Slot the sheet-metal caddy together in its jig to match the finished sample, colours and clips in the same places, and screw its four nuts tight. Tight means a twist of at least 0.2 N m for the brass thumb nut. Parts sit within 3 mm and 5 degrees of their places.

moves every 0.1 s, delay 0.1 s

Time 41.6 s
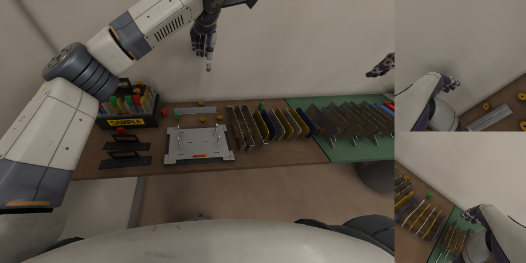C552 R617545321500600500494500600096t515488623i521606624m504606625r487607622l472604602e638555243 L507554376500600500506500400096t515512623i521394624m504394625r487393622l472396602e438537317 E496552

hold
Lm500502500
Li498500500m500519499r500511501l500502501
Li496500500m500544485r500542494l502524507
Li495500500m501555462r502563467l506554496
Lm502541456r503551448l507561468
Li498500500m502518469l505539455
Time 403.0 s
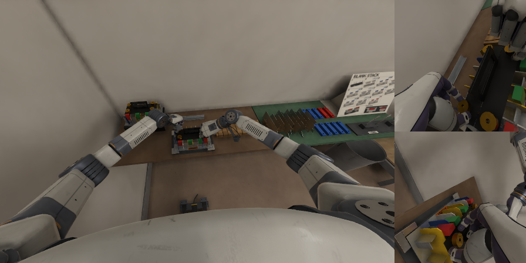C553 R510661364480590539408497460020t515522625i515572625m507543574r490541565l479539558e591605297 L470661375501600502448502415010t517471624i515437625m507455563r490457555l478458550e408606288 E493553

R500500500
Rt500502500
Rt500506500i500496500
hold
Rt500505500i500496500
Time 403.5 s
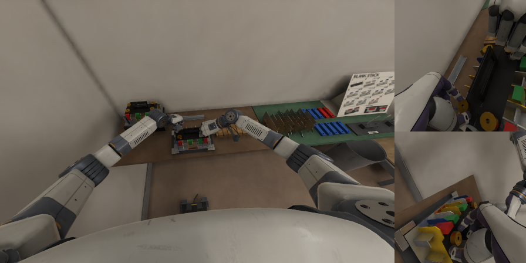C553 R510661365481590540408497461016t515526625i515570625m507543574r490540566l478539559e591605297 L470661375501600502448502415010t517471624i515437625m507455563r490457555l478458550e408606288 E493553

Rt500505500i500496500
Rt500505500i500496500
Rt500499500i500496500
Rt501507498i501493499
Rt502519493i503483494m500500498r500500498l501500498
Rt503530488i505473489m500500497r500500497
Rt503531487i505472488m500500497l501501497
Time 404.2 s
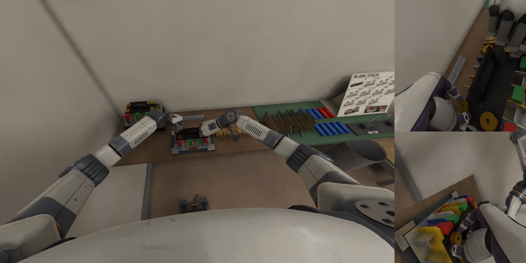C553 R510661365481590540408497461009t515530624i515565625m507543573r490540565l479539559e592605297 L470661375501600502448502415010t517471624i515437625m507455563r490457555l478458550e408606288 E493553

Ri503471488m500500497r500500497
Rm500500497r500500497l501500498
R499500500500503500500m500500497l500500498
R499500500500509500500m500500497r500500497l500500498
R498500499500513500500
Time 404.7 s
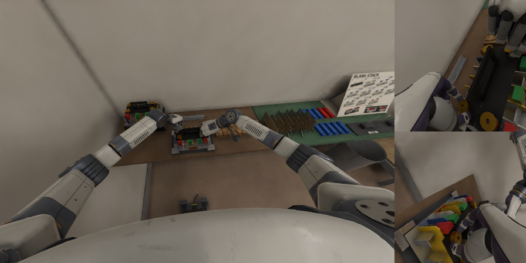C553 R510661365481590540407497463007t516531624i516565625m507543568r490540561l479540555e592605297 L470661375501600502448502415010t517471624i515437625m507455563r490457555l478458550e408606288 E493553

R498500499500514500500m500500497r500501497l500501498
R499500500500511500500
hold
Rt507530487m500501498r500501498l500501498
hold
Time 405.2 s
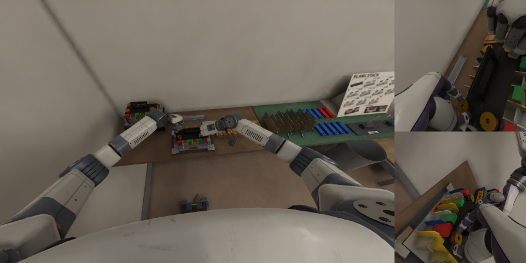C553 R510661365489590542402497481007t513531624i517564625m507543565r490541558l479541553e594606294 L470661375501600502448502415010t517471624i515437625m507455563r490457555l478458550e408606288 E493553

hold
R499500500500504500500t508530487m500501499r499502499
R499500500500509500500
R499500500500513500500
R499500500500515500500
R499499501500512500500
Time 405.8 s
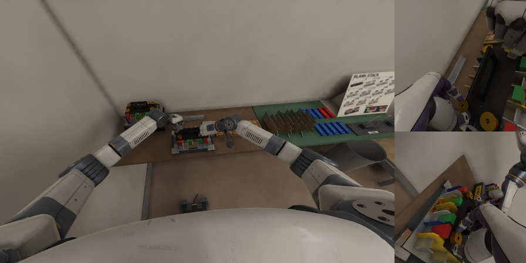C553 R509661365493590543400497491008t512531624i518564625m507545562r490543556l478542551e594607293 L470661375501600502448502415010t517471624i515437625m507455563r490457555l478458550e408606288 E493553

Rt511531487i502474489
R500499501501502499500
hold
Rt510531486i497473487
Rt510530488
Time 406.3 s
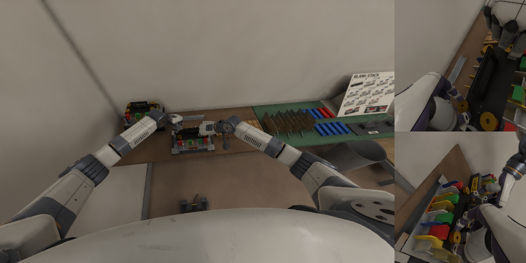C554 R509661365498590544400496502008t514531624i524563625m507545562r490543556l478542551e594609291 L470661375501600502448502415010t517471624i515437625m507455563r490457555l478458550e408606287 E493553

Rt505515496i497486495
R501500500500500500500t501500500i502500500
R501499501t501498500i503502501
Rt501497500i503504501
R501502500500490499500t501491499i499507500m500499503r500498502l500499502
R502504498500475498500t501493500i495509500m500498507r500499504l500499503
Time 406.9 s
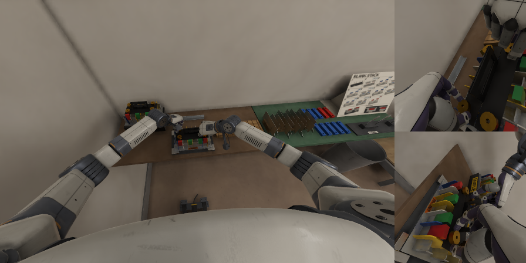C553 R509660365497590544400496500013t514527625i525567626m507545562r490543556l478542551e594608291 L470661375501600502448502415010t516471624i515437625m507455563r490457555l478458550e408606288 E493553

R503502499500464499500i493506500m500499508r500498507l501497504
R503501500499459500500t500499500i495500500m500499507l501499505
R501499501499465501500t500507500i495498500m499500506r500499506l501499506
R499498501500480501500t500507500i497496500
R499499500500493500500i498496500
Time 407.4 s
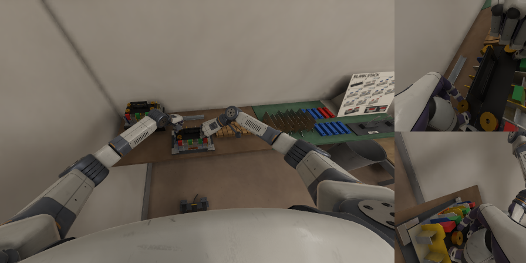C554 R510661364473590535417497445018t515524624i516572626m506543573r490541564l479539558e590603300 L470661375501600502448502415010t517471624i515437625m507455563r490457555l478458550e408606288 E493553

Rt500504500i500494500
Rt500504500i500494500
Rt500505500i500494500
Rt500502499i500496499
Rt501507498i501493498m500500498r500500499l500500499
Rt501511496i501489496m500500497r500500497l501500497
Rt501512497i501489497
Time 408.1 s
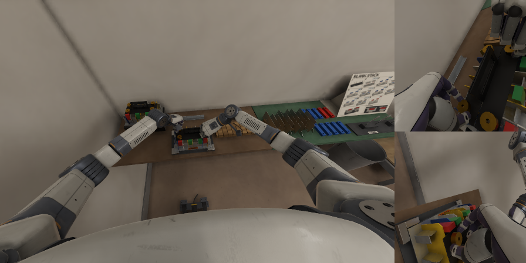C553 R510661364473590535418497442011t515529625i515566626m506543574r490541566l479539559e588603301 L470661375501600502448502415010t516471624i515437625m507455563r490457555l478458550e408606288 E493553

Rt501513497i502488497m500500497r500500497l501501497
R499500501500499500500i502488497m500500497r500500497l501500497
R499500500500507500500m500500497
R498501499500525499500m500500497r500500497l500500498
R497501499500538500500t501513496i501487496m500500497l500500498e519509478
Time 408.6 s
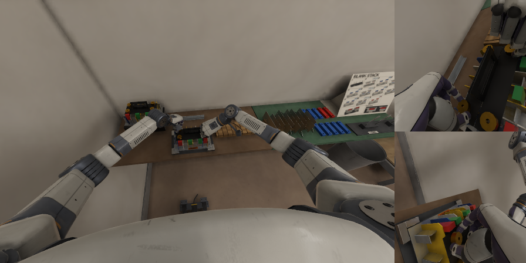C553 R510661364474590535417497445009t515530624i516566625m506543569r490540561l479539555e589603301 L470661375501600502448502415010t516471624i515437625m507455563r490457555l478458550e408606288 E493553

R497501499500541500500m500500497r500501497l500500498e512516475
R497500499500540501500t504513496m500500497l500501498
R496500500501540501500t506513496i501488497m500500497r500501498e493524476
R496500502501540500500e480531474
R497499502500543500500t509514496i501490497m500501498r500501499l500501499
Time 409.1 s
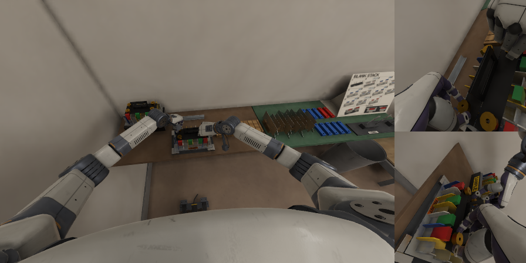C553 R509661364502590543401497510009t510529624i516564625m506544564r490541557l479540552e593611289 L470661375501600502448502415010t516471624i515437625m507455563r490457555l478458550e408606288 E493553

R498499504501546500500
R500499505501532499500t502507499i500495499m500501500
R504500504501496499500t497499500i499500500m500499501r500499500l500499501
R507500504501467498500t495494501i499504501
R509500503501458499500t495494500i499506500
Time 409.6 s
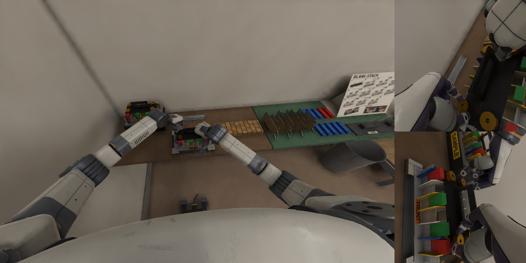C553 R508661364522590537417497556006t517531624i517561624m506544563r490542556l478541551e581623281 L471661375502600502447503415010t515470624i515436626m507455563r490457555l478458550e409606288 E493553

R508501504500460500500i500504500
R505502502499461500500e521466526
R504501502499461500500e508475523
R504500502499460500500
R504500503500457500500t501499500m500500502r500500502l501500501
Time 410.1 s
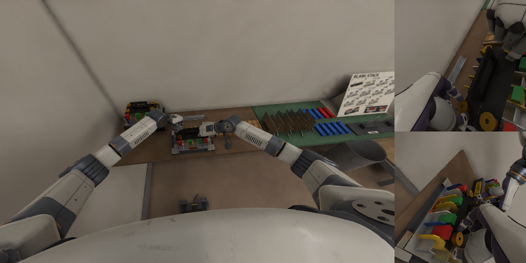C553 R510661364493590543401498488015t512525624i516567625m506543564r490541557l478540552e595606294 L470661375501600502447502415010t513471624i515437625m507455563r490457555l478458550e408606288 E493553

R503500503500454501500t503505500i499503500m500500511r500499509l501499508
R502499503499452501500
R500498502499466501500
R498498500499501500500t501504500i500502500
R498500497499532499500t501503499i500498500m500501500
